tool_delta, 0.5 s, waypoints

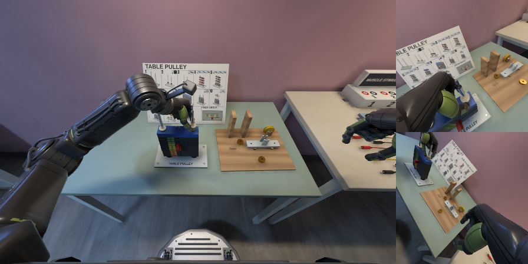R 398 300 213, 0 100 1, -42 -1 91, 24, tips 15 20 124, 15 74 126, 6 43 74, -10 40 66, -21 39 59. L -24 377 365, 35 93 -13, -16 -8 -98, 11, tips 15 -29 124, 15 -64 126, 7 -45 63, -10 -43 56, -22 -42 51. Base. Head 0 49. Camera 583, 0 75 66, 100 0 0

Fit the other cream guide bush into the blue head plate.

R500500500500500500501t500500500i500500500m500500499r500501499l500500500 L497500507499500500489t502486496i503516495m500500500r500500499l500500501
